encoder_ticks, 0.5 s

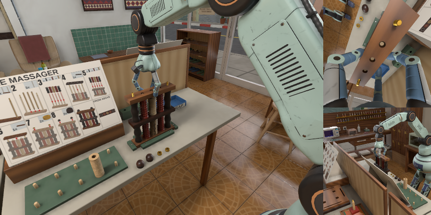R joints 0 28 73 0 71 0, 563 -1 1064, 0 0 -100, 100 -1 0, 53, tips 0 -42 146, 24 19 144, -24 19 144. Torso joints 268. Base. Camera 31 322 1360, 69 -50 -53, -59 -80 -2
2050,2368,2875,2050,2857,2051,53,0,-42,146,24,19,144,-24,19,144,268,0,0,2048

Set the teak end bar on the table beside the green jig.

2050,2361,2855,2050,2883,2051,38,0,-25,143,22,7,142,-22,7,143,268,0,0,2048
